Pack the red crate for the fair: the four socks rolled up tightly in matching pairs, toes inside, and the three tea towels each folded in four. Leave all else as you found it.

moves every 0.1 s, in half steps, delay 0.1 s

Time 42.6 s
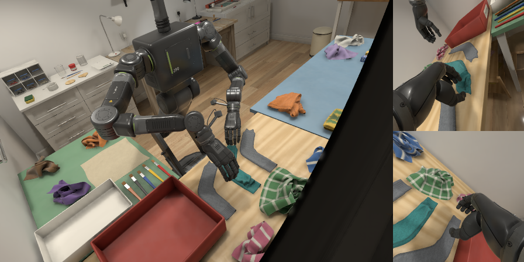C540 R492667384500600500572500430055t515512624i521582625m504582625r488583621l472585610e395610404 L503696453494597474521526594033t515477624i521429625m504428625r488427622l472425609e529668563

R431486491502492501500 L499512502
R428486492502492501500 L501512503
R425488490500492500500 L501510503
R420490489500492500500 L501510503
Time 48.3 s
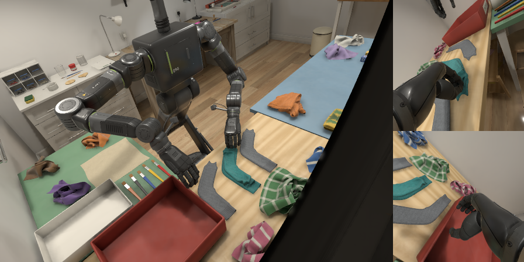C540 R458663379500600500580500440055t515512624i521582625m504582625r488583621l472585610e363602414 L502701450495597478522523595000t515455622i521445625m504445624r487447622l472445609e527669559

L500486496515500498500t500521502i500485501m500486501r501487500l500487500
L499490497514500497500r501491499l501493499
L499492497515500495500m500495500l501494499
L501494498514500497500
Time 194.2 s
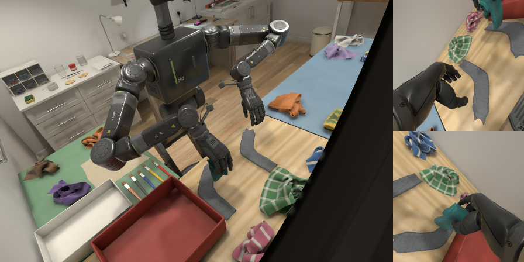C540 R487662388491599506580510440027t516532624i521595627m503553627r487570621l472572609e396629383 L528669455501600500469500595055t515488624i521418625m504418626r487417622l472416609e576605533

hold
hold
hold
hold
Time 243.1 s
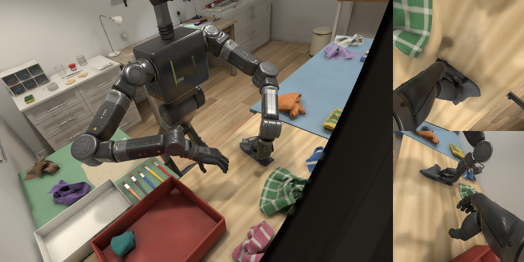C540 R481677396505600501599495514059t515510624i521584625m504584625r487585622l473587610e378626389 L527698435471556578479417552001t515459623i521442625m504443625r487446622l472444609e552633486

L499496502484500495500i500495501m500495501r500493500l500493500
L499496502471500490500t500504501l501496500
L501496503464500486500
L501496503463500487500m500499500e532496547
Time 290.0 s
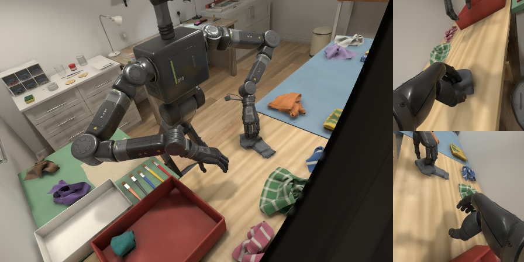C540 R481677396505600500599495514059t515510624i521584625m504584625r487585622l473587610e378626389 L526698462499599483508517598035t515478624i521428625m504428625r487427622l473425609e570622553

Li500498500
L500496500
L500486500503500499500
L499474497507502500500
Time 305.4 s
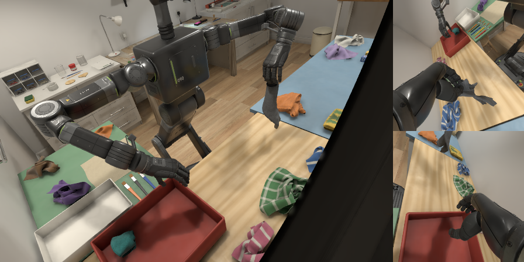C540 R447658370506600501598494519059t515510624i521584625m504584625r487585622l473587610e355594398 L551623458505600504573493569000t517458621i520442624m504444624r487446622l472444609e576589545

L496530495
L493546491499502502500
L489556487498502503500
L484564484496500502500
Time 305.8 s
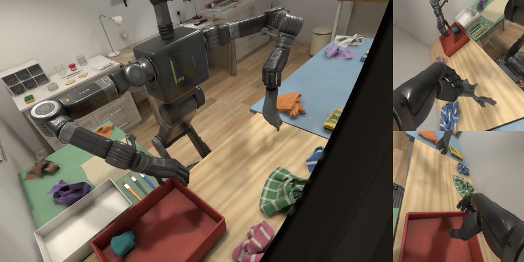C540 R447658370506600501598494519059t515510624i521584625m504584625r487585622l473587610e355594398 L551629457505600504573494568000t517458621i520442624m504444624r487446622l472444609e576592544

L481566481496500502500
L477562477495500504500
L473560472495500504500e502520480
L469558470495500504500
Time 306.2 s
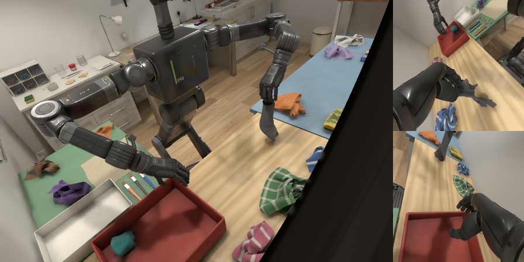C540 R447658370506600501598494519059t515510624i521584625m504584625r487585622l473587610e355594398 L546643452502600502573497568000t517458621i520442624m504444624r487446622l472444609e576598541

L467556466494500506500
L463556464494500506500
L463554464495500504500
L462552466494500506500
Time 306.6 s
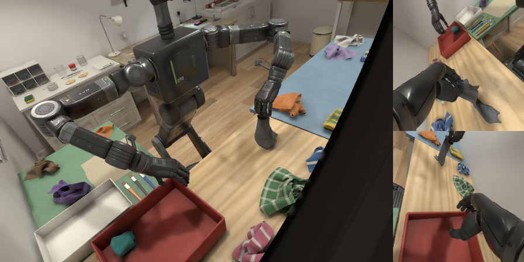C540 R447658370506600501598494519059t515510624i521584625m504584625r487585622l473587610e355594398 L539655444498600498573502568000t517458621i520442624m504444624r487446622l472444609e576603535

L462552466494498506500
L462552466494498506500e494530464
L462552466492500505500e492530463
L462552466492500505500e490532462
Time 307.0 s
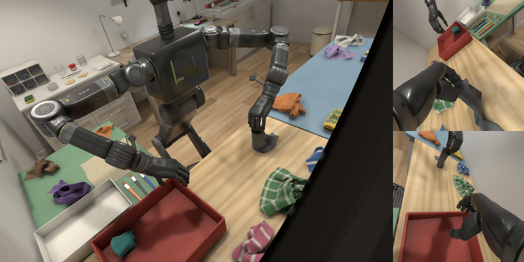C540 R447658370506600501598494519059t515510624i521584625m504584625r487585622l473587610e355594398 L531667436494600495573507568000t517458621i520442624m504444624r487446622l472444609e575610526

L462552466494500506500e488534462
L462552466494500506500
L461550465494500506500
L460550466494500506500
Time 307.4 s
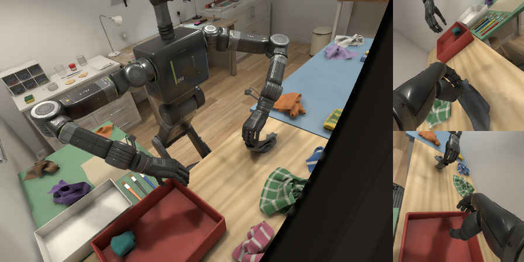C540 R447658370506600501598494519059t515510624i521584625m504584625r487585622l473587610e355594399 L522678428490599491572513568000t517458621i520442624m504444624r487446622l472444609e573617518

L461548465491500507500
L461550465490500508500
L461550465489500510500
L461548465488500512500
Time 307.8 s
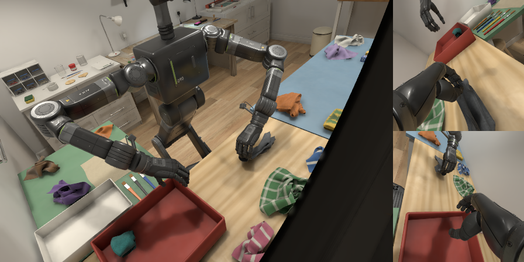C540 R447658370506600501598494519059t515510624i521584625m504584625r487585622l473587610e355594398 L513689420485598486572520567000t517458621i520442624m504444624r487446622l472444609e567627510

L459544464488500512500e464550474
L459536464489498510500
L462524466489498510500
L470514473490500508500
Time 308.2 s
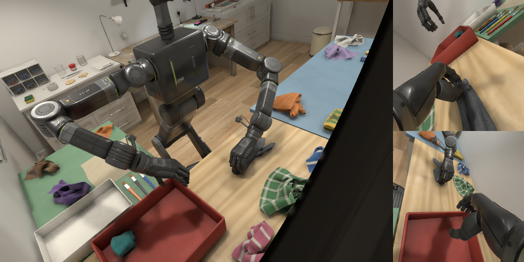C540 R447658370506600501598494519059t515510624i521584625m504584625r487585622l473587610e355594399 L504699412477595479569531565000t516457621i520442624m504444624r487446622l472444609e560638505

L479510480491500507500
L487504490
L497500498
hold
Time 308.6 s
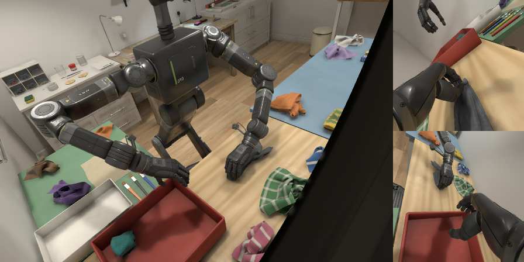C540 R447658370506600501598494519059t515510624i521584625m504584625r487585622l473587610e355594399 L499701407473593474568538563000t516457621i520442624m504444624r487446622l472444609e554644503

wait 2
Lt500495499
L501498503
hold
L501498503t500494498i500506498
Lm500502500
hold
Lr500501500
Lt500496498i500505498m500501499r500499500
L499498502t499503501i500501500m500497500r500495500l500495500
L498496499503500499500t499511502i500496500m500493500r500492500l499491500
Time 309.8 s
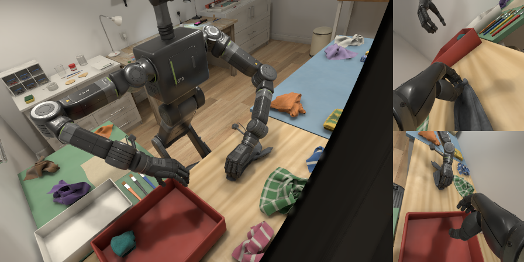C540 R447658370506600501598494519059t515510624i521584625m504584625r487585622l473587610e355594399 L499701407473593474568537563000t516457622i521442624m504444625r487446622l472444609e555644503

L497494498505500496500t499517503i500490501m500488501r500487500l500490500
L497488498507500492500t499512502i500493501m500494501r500492500l500492500
L498482499508500491500t499512501i500491501m500492501r500490500l500491500
L502472504508498491500t500506500i500497500m500498500r500497500l501495500
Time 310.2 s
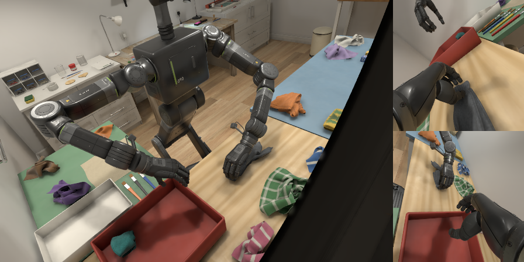C540 R447658370506600501598494519059t515510624i521584625m504584625r487585622l473587610e355594399 L498700406477595478569532565022t515472624i521434625m504434625r487434622l472433609e556641500

L508462510508494491500t500508500i500493500m500493500r500492500l501492500e527442486
L516452519511490490500t500507500i500492500m500492500r500492500l501492500e534428490
L526442527513488489500t500506500i500493500l500493500e537418497
L535438539513484489500e538422514
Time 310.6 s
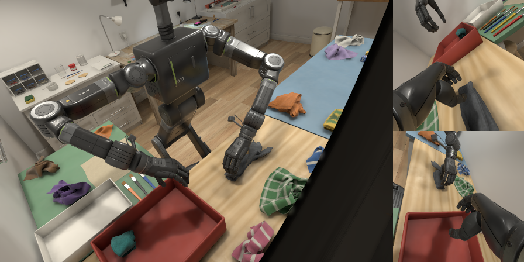C540 R447658370506600501598494519059t515510624i521584625m504584625r487585622l473587610e355594398 L501692409485597484568523570039t515480624i521426626m504426626r487425622l473423609e561629497

L543444549510482492500
L552452561509480493500
L558456570509478496500
L562462572508478495500
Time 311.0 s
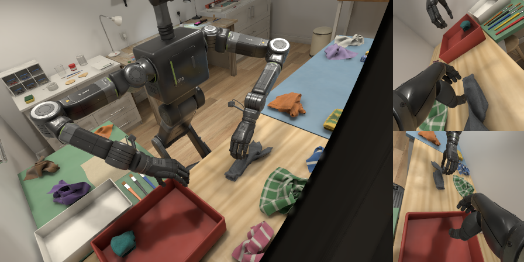C540 R447658370506600501598494519059t515510624i521584625m504584625r487585622l473587610e355594398 L511680420493599489558513580044t515482624i521424625m504423626r487423622l473421609e570616505

L565468574508480495500
L562476575507480497500
L562480575505480499500e514474590
L561484574503482499500e507476593
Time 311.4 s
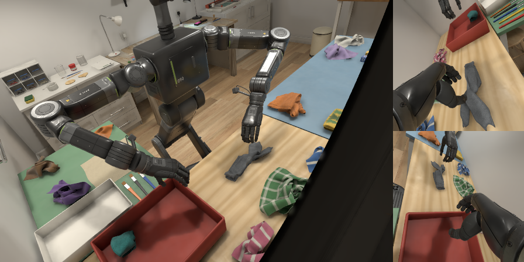C540 R447658370506600501598494519059t515510624i521584625m504584625r487585622l473587610e355594399 L524674436497600492545508589044t515482624i521424625m504423626r487423622l473421609e575611524

L561486577503482499500e501476599
L559488577503482499500
L561490577500482500500
L558490575500484500500
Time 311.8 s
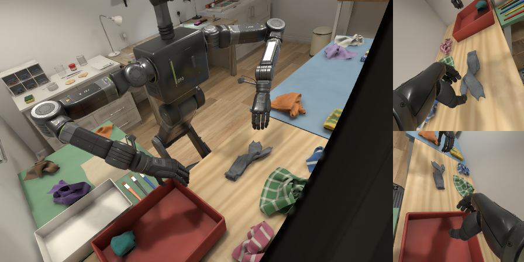C540 R447658370506600501598494519059t515510624i521584625m504584625r487585622l473587610e355594399 L537672452498600493533507594044t515482624i521424625m504423626r487423622l473421609e575606545

L551494570502484501500
L545496557502486501500
L534498544500490500500
L521498527
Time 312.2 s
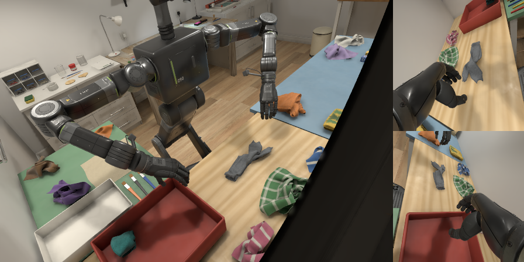C540 R447658371506600501598494519059t515510624i521584625m504584625r487585622l473587610e355594399 L547670465499600493522507597044t515482624i521424625m504423626r487423622l473421609e570603564

L512500512
hold
hold
hold
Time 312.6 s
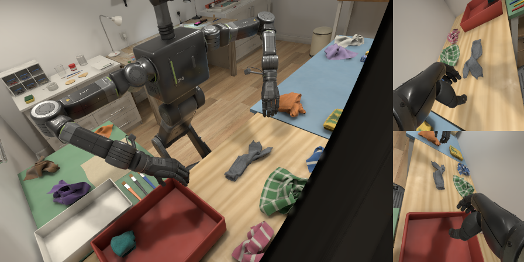C540 R447658371506600501598494519059t515510624i521584625m504584625r487585622l473587610e355594399 L549670468499600493521507597044t515482624i521424625m504423626r487423622l473421609e569602568

L500498500500498500500
L498500499t500498500i500502500m500502500r500502500l500502500
L494508494500500500500t500494500
L485518486500502500500t500498500l500501500
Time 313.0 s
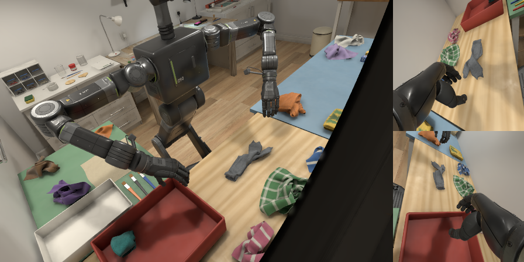C540 R447658371506600501598494519059t515510624i521584625m504584625r487585622l473587610e355594399 L549671468499600493520507598042t515482624i521425625m504424626r487424622l472422609e569602568

L478530478
L472540469500502500500t500502500
L468546467500504500500
L467548466500504500500e512532444
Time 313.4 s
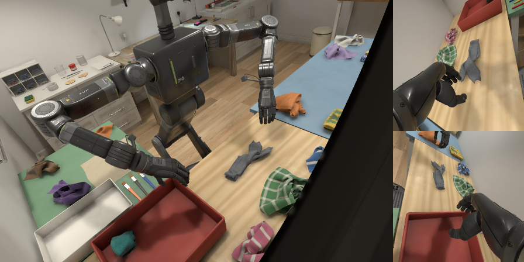C540 R447658371506600501598494519059t515510624i521584625m504584625r487585622l473587610e355594399 L544678462499600493522507597040t515480624i521426625m504425626r487425622l472423609e571606561

L468550464500504500500e510534441
L467552462e506540443
L470556461
L472554462500502500500
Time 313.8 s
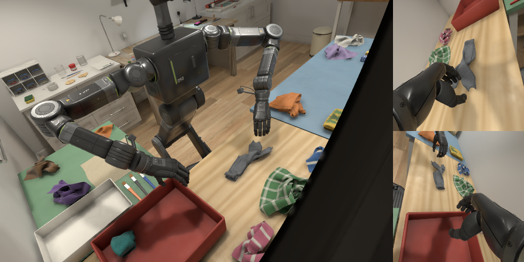C540 R447658370506600501598494519059t515510624i521584625m504584625r487585622l473587610e355594399 L537689454498600494524507597040t515481624i521426625m504425626r487425622l472423609e573613549

L476552469
L484548481498502499500
L492540490
L497530498t500497500i500503500m500504500r500504500l500502500
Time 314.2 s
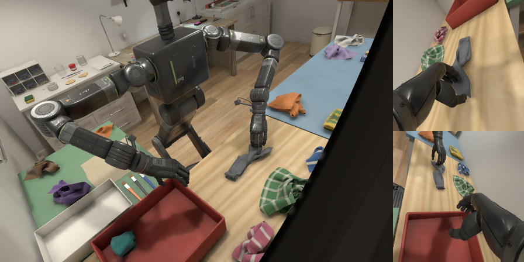C540 R447658370506600501598494519059t515510624i521584625m504584625r487585622l473587610e355594399 L532700448499600494526506596040t515481624i521426625m504425626r487425622l472423609e572623540

L502516501497500501500i500502500m500502500r500507500l500507500
L501508503496500502500t501491499i500504499m500502499
L502508504495500501500t502485498i500506499m500503499r500504500l500505500
L503510502493500503500t502484497i500506499
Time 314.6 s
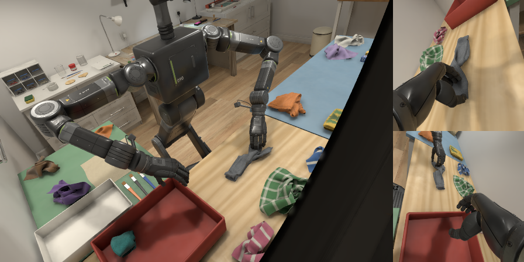C540 R447658371506600501598494519059t515510624i521584625m504584625r487585622l473587610e355594398 L532702448498600492526508596037t514480624i521429625m504428625r487431622l472429609e571625539

L502510501493500503500t502485497i500505499m500503499r500501500l500502500
L502508501492498502500t501491498i500504499m500504499r500503500l500503500
Li500504499r500504500l500503500
L502504504495500501500t500497500i500503500m500503500l500503500
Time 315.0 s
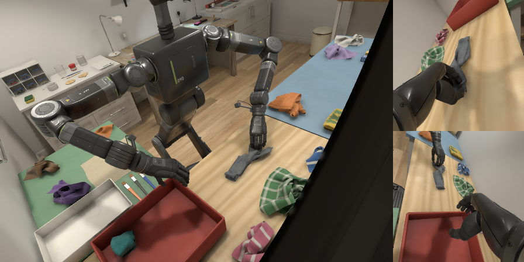C540 R447658370506600501598494519059t515510624i521584625m504584625r487585622l473587610e355594399 L532703448497599487525513596015t516464621i521435624m504432624r487433622l472432609e571627542

L502504501495500501500t500498500i500502500m500502500
L503504502495500501500t500497500i500502500m500502500r500502500l500503500
L502504501493500503500i500503500m500503500r500502500
L502504501495500501500t500498500r500502500l500502500
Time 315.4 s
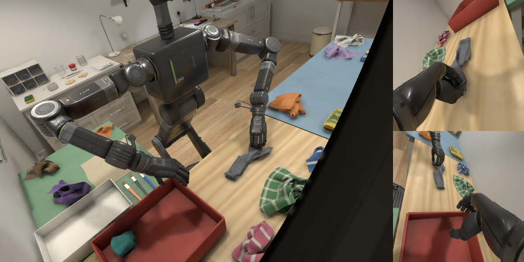C540 R447658371506600501598494519059t515510624i521584625m504584625r487585622l473587610e355594399 L532703448496599484525517595009t516461621i521438624m504435624r487437622l472435609e570628543

Lt500498500i500503500m500503500r500503500l500502500
L503504502497500501500t500498500l500503500
Lt500498500i500502500m500502500r500503500
Lt500498500i500502500m500502500l500502500
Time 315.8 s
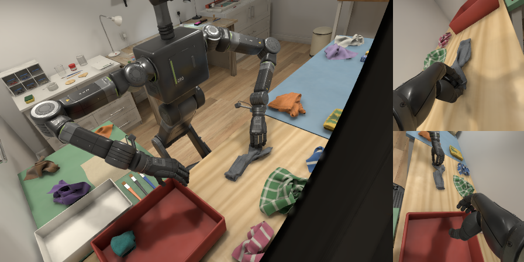C540 R447658370506600501598494519059t515510624i521584625m504584625r487585622l473587610e355594399 L532703448495598481525519595003t516458620i521441624m504438624r487440622l472438609e569628545

Li500503499m500502500r500502500l500502500
L502502501t500498500m500503500r500502500
L501494498503494499500i500503499
L501486494502488501500l500501500
L501474487500484500500t500497499i500504499r500501500l500502500
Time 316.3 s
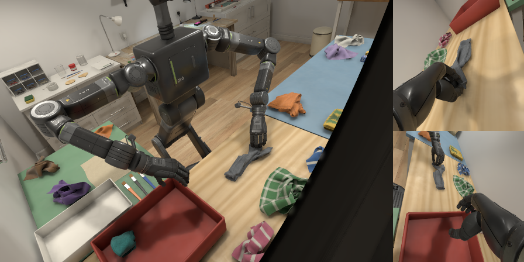C540 R447658370506600501598494519059t515510624i521584625m504584625r487585622l473587610e355594399 L532703448496598482524519595001t516457621i521442624m504441624r487442622l472440609e569629545

L502466485500480500500m500502499r500502500
L501466482498474499500t500496499m500502500
L503470483498470499500
L503474483500468500500
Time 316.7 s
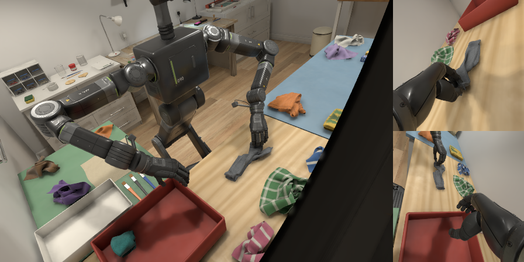C540 R447658370506600501598494519059t515510624i521584625m504584625r487585622l473587610e355594399 L532697445498598481509519598000t516457621i521442624m504443624r487444622l472442609e567633546

L505476480500466500500i499505499l501501500e489526484
L507480481498466499500t500496499m500501500r500501500e487528478
L507482481498464499500
L506484483498464499500t501495499i500506499l500501500
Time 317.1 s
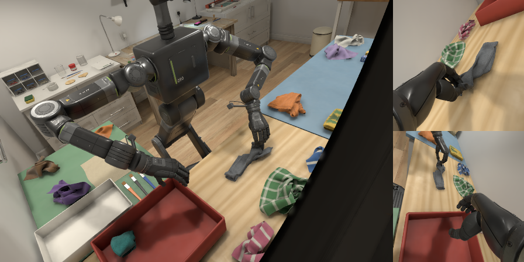C540 R447658370506600501598494519059t515510624i521584625m504584625r487585622l473587610e355594399 L533692440503598481485519597000t516457621i521442624m504443624r487445622l473443609e564639543

L509486482498464499500t501494498m500501499r500501500l500502500
L510488483498464499500r500502500
L510492483500464500500t501493498i500507498m500502500
L510494483500466500500
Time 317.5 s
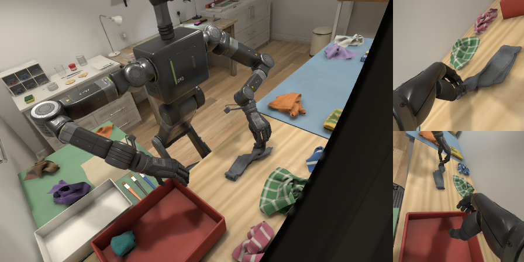C540 R447658370506600501598494519059t515510624i521584625m504584625r487585622l473587610e355594399 L535689436508598481460521589000t515457622i521443625m504444623r487446622l473444609e560646537

L511496486499466497500l500501500e480524460
L513498487498464496500t501492497m500502499r500501500l500502500e478524459
L513502487498464496500i499508497r500502500
L513506487498466496500
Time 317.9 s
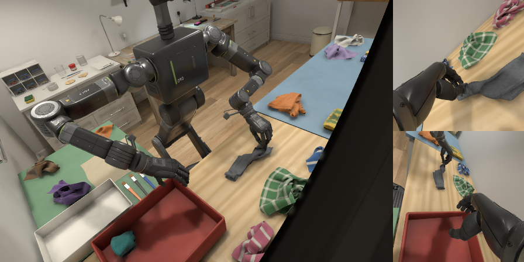C540 R447658370506600501598494519059t515510624i521584625m504584625r487585622l473587610e355594399 L537688433514598483439522576000t515457622i521443625m504445624r487447622l473446609e556652529

L513506487498466496500
L513508487498464496500
L510510487498464496500
L510510487498468496500
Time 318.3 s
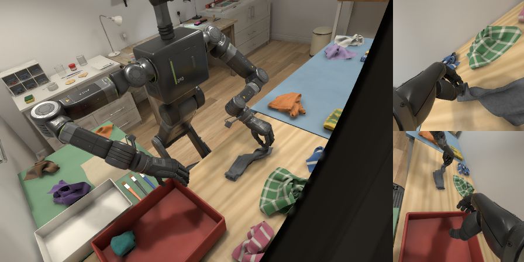C540 R447658370506600501598494519059t515510624i521584625m504584625r487585622l473587610e355594399 L540690430520597486422524557000t515457622i521443625m504446624r487449622l473447609e549657521

L511510490498472496500e477510465
L510510492499478497500
L508508495499484497500
hold
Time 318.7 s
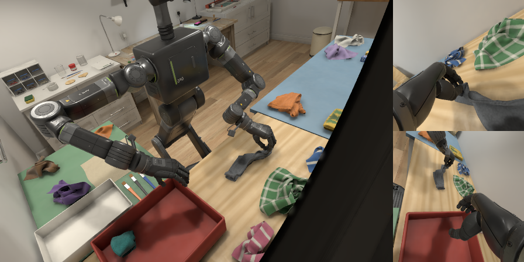C540 R447658370506600501598494519059t515510624i521584625m504584625r487585622l473587610e355594399 L542692428525596489412527539000t515456622i521443625m504445624r487449622l473447609e543660514

hold
hold
L504502498500496500500
L509504493498492499500
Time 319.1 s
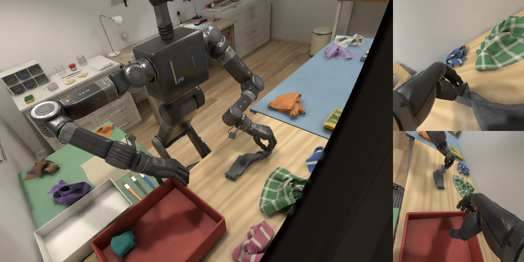C540 R447658370506600501598494519059t515510624i521584625m504584625r487585622l473587610e355594399 L542693427526596490411528536000t515456622i521443625m504445624r487449622l473447609e542661513

L513508489499488497500
L519510488499486497500
L520512486498484496500
L522512487499482495500
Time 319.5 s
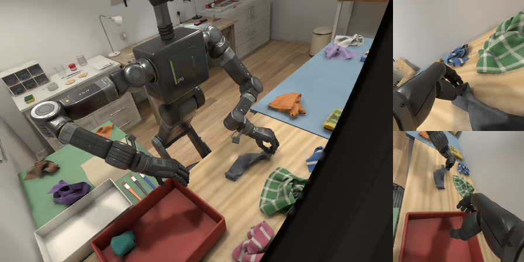C540 R447658370506600501598494519059t515510624i521584625m504584625r487585622l473587610e355594399 L545695425528596492408529527000t515456622i521443625m504445624r487449622l473447609e540661509

L521512489499484495500
L520510491499486495500
L513510494498490496500
L511506497499494497500
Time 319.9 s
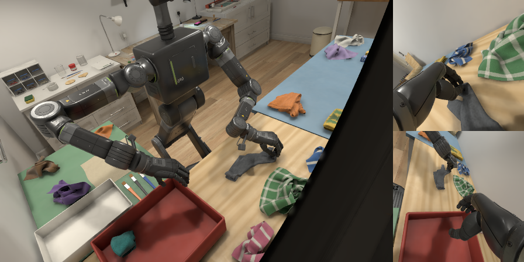C540 R447658370506600501598494519059t515510624i521584625m504584625r487585622l473587610e355594399 L550698422533594495407533517000t515456622i521443625m504445624r487449622l473447609e537661505

hold
L503500499
hold
hold
L495488504499504502500
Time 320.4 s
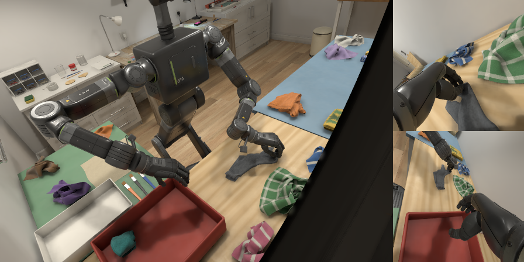C540 R447658370506600501598494519059t515510624i521584625m504584625r487585622l473587610e355594399 L551699422534594495407534515000t515456622i521443625m504445624r487449622l473447609e536661504

L487478506500510504500
L479468508502516508500e519492511
L473462510504522509500e522490513
L467462513503526511500e522492518
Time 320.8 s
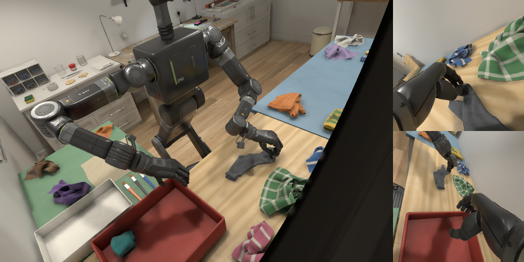C540 R447658370506600501598494519059t515510624i521584625m504584625r487585622l473587610e355594399 L548695423530595493407531521000t515456622i521443625m504445624r487449622l473447609e538661505

L465466516503528511500
L461470518504530509500
L459474522505532508500
L458480524503532507500
